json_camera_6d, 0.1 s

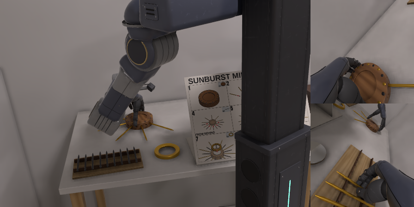R 404 -17 1560, 8 91 40, -100 10 -1, 1, tips 15 39 124, 23 54 125, 6 55 125, -10 40 58, -21 40 53. L -71 57 1498, 9 91 40, -17 41 -90, 96, tips 15 18 121, 21 -111 121, 4 -111 123, -12 -105 122, -28 -103 103. Base. Camera 1479, -9 -91 -40
{"right": {"position": [0.404, -0.017, 1.560], "rotation": [0.053, 0.395, -0.917, -0.995, 0.099, -0.015], "gripper": 0.001, "thumb": [0.015, 0.039, 0.124], "index": [0.023, 0.054, 0.125], "middle": [0.006, 0.055, 0.125], "ring": [-0.010, 0.040, 0.058], "little": [-0.021, 0.040, 0.053]}, "left": {"position": [-0.071, 0.057, 1.498], "rotation": [0.982, -0.012, -0.188, -0.167, 0.409, -0.897], "gripper": 0.096, "thumb": [0.015, 0.018, 0.121], "index": [0.021, -0.111, 0.121], "middle": [0.004, -0.111, 0.123], "ring": [-0.012, -0.105, 0.122], "little": [-0.028, -0.103, 0.103]}, "base": [0.000, 0.000, 0.000]}

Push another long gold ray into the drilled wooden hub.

{"right": {"position": [0.396, -0.029, 1.550], "rotation": [0.062, 0.393, -0.918, -0.995, 0.102, -0.023], "gripper": 0.000, "thumb": [0.016, 0.053, 0.120], "index": [0.022, 0.047, 0.123], "middle": [0.005, 0.048, 0.122], "ring": [-0.010, 0.041, 0.057], "little": [-0.021, 0.041, 0.052]}, "left": {"position": [-0.071, 0.058, 1.498], "rotation": [0.968, 0.017, -0.250, -0.235, 0.407, -0.882], "gripper": 0.096, "thumb": [0.015, -0.001, 0.126], "index": [0.020, -0.101, 0.125], "middle": [0.005, -0.103, 0.125], "ring": [-0.012, -0.103, 0.122], "little": [-0.028, -0.103, 0.103]}, "base": [0.000, 0.000, 0.000]}
